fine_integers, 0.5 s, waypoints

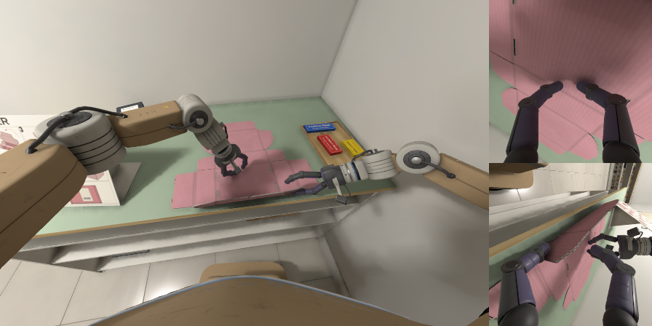R 375 -180 54, 8 82 -57, 5 57 82, 66, tips 0 -41 146, 0 41 147. L 478 8 22, 19 -29 -94, -49 80 -35, 21, tips 0 18 144, 0 -20 146. Base. Head -2 51. Camera 98 -5 529, 63 -2 -78, -3 -100 0
37498,-17980,5427,1257,27421,14317,6570,0,-4145,14602,0,4085,14664,47775,781,2214,-8118,28844,-5122,2060,0,1759,14399,0,-1961,14647,0,0,0,-313,8865

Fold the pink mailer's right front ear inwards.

41899,-13819,6850,-1395,28206,14651,6620,0,-4163,14603,0,4137,14661,47398,890,874,-8120,28925,-5128,4871,0,4493,14941,0,-1992,14657,-2,0,-1,-319,8866
